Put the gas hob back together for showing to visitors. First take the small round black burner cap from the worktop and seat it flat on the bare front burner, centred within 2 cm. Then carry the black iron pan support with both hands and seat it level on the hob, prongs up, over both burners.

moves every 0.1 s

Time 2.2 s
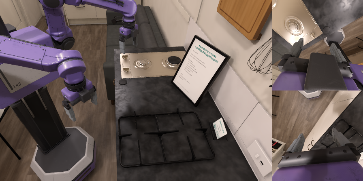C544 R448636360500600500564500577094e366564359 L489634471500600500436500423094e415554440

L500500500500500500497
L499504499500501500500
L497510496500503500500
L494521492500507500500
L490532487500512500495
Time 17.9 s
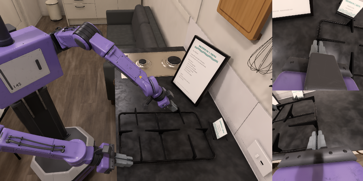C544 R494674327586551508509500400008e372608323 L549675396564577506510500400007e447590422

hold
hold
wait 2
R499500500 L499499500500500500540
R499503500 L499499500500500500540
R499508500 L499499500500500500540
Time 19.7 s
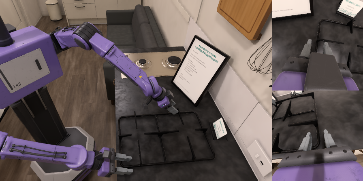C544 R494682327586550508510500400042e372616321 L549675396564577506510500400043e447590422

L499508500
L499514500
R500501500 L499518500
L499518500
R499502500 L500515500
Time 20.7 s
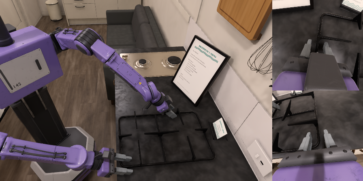C544 R494683327586550508510500400042e372616321 L548683396564577506510500400043e448595420

R500500500500500500460 L500500500500500500460
R500500500500500500460 L500500500500500500460
R500500500500500500460 L500500500500500500472
R500500500500500500488
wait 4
R500493501 L500493500
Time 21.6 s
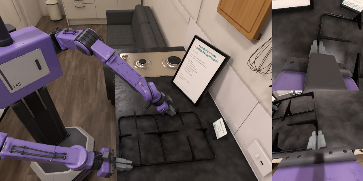C544 R494683326586550508510500400008e372616321 L548683396564577506510500400008e448595420

R500487501 L500486500
R500480500 L500480500
R499476500 L499476500
R498477500 L497476500
R498481500 L497480500
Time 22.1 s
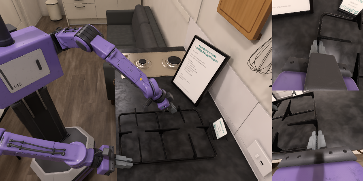C544 R494677327586550508510501400008e372610322 L548677396563577506509500400008e448591422

R499488500 L498487500
hold
hold
hold
L499496500
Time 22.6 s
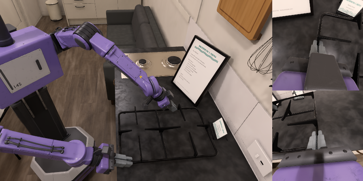C544 R494674326586550509510501400008e372607322 L548675396563577506510500400008e447589422

L499496500500500498500
hold
R499498500499500499500
hold
hold
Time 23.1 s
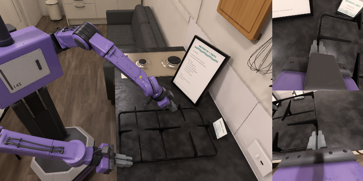C544 R494674326586550508510500400008e372608322 L549675396564577506510500400008e447589422

hold
hold
hold
R498496501 L497496501
hold
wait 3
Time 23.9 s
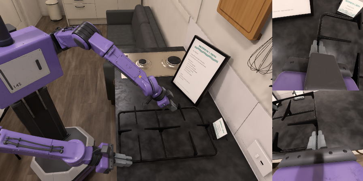C544 R494674327586550508510500400008e371607322 L548674396564577506510500400008e446589422

L499497500
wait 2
Le495502494
Le492505489
Le489508485
Le488509484
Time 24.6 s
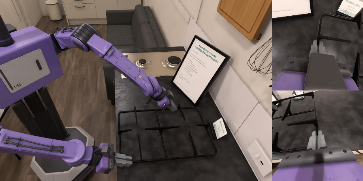C544 R494674327586550508510500400008e371607322 L548674396564577506510500400008e445590419

Le488510484
Le490509486
hold
hold
hold
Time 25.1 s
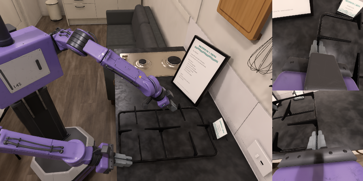C544 R494674327586550508510500400008e371607322 L548674396564577506510500400008e441593415

hold
hold
R496496508e496503495 L494494509
R493493516500499499500e490510488 L489491518500499499500
R488489527500498499500e483515482 L482487531500498499500
R485485535500497500500e481517481 L477484540500497499500
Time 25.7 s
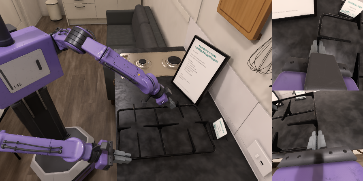C544 R492673331586550509510500401008e369609319 L546673401564576507510500401008e439589415

R482481542499497499500e482515483 L473481549500497499500
R481480547499496499500e487510488 L471480554500496500500
R481480551499496498500e490505492 L470481558499496500500
R481480552500496499500e495501496 L469481560499496500500
R481480552500496499500e497499498 L469481560499496500500
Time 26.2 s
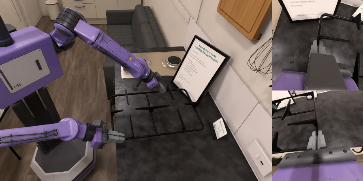C544 R486666348585550513515500401008e363612314 L536666420565576510515500401008e432574422

R481480552500496499500 L469481559500496501500
R481481552500496499500 L470481559500496501500
R481482553500496499500 L471481559500496501500
R482482553500496499500 L472481560500496501500
R483483554500496499500 L472481561500496500500
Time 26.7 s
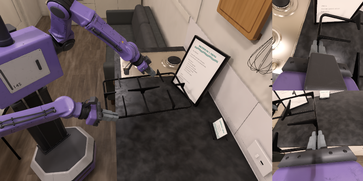C544 R477658372584550518521501402008e364610315 L523658448564576514521500402008e425561435

R483484554500496499500 L472482561500496500500
R484484555500496499500 L473482561501496500500
R485485555500496499500 L474483561501495501500
R487486552500496499500 L475484559501495501500
R490490541500497499500 L480488546500496500500
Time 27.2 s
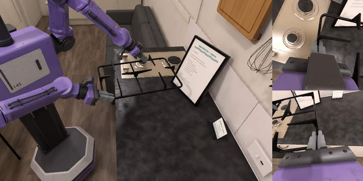C544 R471652395583550524527501404008e371607321 L513652473562576518526502404008e419552450

R493493528500498499500 L486492531
R496496517500498499500 L491495520500498500500
R497496512 L493495514
R497496512 L493496514499498500500
R497496513499499499500 L492496515
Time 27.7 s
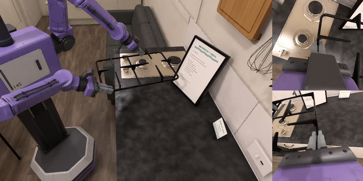C544 R470650404582550527530502404008e374606325 L509650484561576520529502404008e416550456

R497496514 L492496516499498500500
R497496514499499499500 L493495516e497498506
R498497512499499499500 L493496514499498501500e498499503
R498497511499498499500 L493496514499498500500e499499501
R499498512 L493497514e499500500
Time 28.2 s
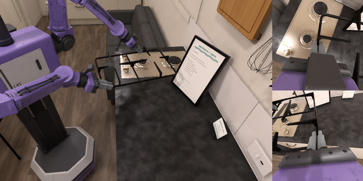C544 R469649410582550528532501405008e376605328 L506649490560577522532501405008e415549459

R499497512499498498500 L493496515499498499500e499500500
R499497513 L493497515e499501500
R499497512499498499500 L493497514
R498497511 L493498514499498500500e501501499
R499497511499498499500 L493498513e501501499
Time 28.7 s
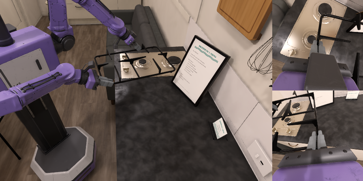C544 R469649416581550530535501406008e378604331 L504649497560577522534501406008e415549460

R500498515499498499500 L492498518499497499500e503501499
R505501527499496499500 L490501532499495499500e511503499
R511505540500493499500 L490505548500493500500e525508492
R521515547503492500500 L498507555503492501500e540515486
R529525545506493502500 L509508552507493503500e549522479
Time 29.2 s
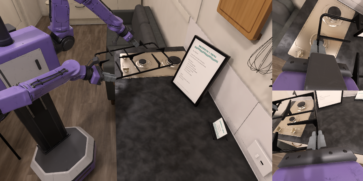C544 R472650425579550535540501408008e384607339 L501650509559577526540500408008e422551458

R533533536510496504500 L521506538511495505500e550527476
R532537526512499505500 L528504524513498506500e544528477
R528537517513501506500 L531502512514500506500
R524535512512502505500 L530501506513501506500
R520533509511502505500 L528501502512502505500
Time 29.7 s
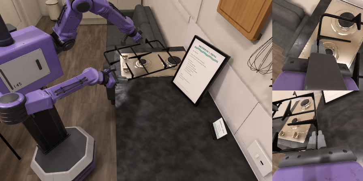C544 R486666439573549548544521412008e391623351 L513654523550575542544520412008e441563448

R517530507510502504500 L526502499511502504500
R514529505508502504500 L523504497509502504500
R511526503507502503500 L519506496508502503500
R508523502504502503500 L513508496506502502500
R505519501503501502512e499514511 L508508497
